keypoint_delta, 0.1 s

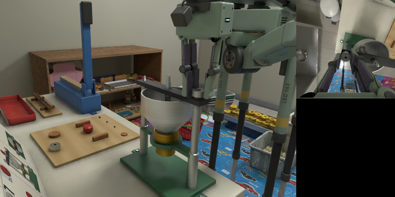R 99 121 439, 2 100 0, -76 2 65, 25. Camera 1158, 0 31 95, 100 -1 0

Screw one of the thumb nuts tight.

R498499503478501505516499502
